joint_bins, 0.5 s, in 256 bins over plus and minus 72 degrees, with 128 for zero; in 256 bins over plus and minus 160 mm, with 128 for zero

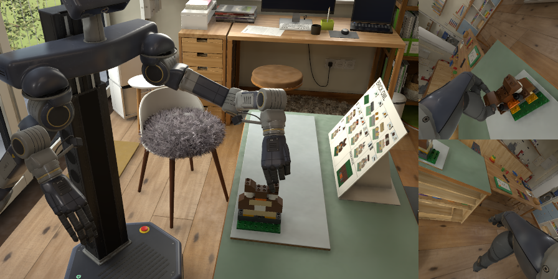R joints 99 47 -62 135 60 -100 11, 334 -329 895, 0 0 -100, 100 1 0, 96, tips 15 -12 123, 21 106 124, 4 106 125, -13 107 122, -28 104 102. L joints 26 71 -53 70 66 -77 -33, 629 112 910, 17 10 -98, -50 86 0, 15, tips 15 -26 124, 15 -67 125, 7 -45 62, -10 -43 56, -22 -41 51. Torso joints 472. Base. Camera 1083 -692 1601, -56 65 -51, 76 65 0

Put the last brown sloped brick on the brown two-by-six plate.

127 128 128 128 128 128 128 255 128 128 128 128 128 128 128 128 128 128 128 128 128 128 128 128 126 127 127 127 130 126 1 128 128 128 128 128 128 128 128 128 128 128 128 128 128 128 128 128 128 128
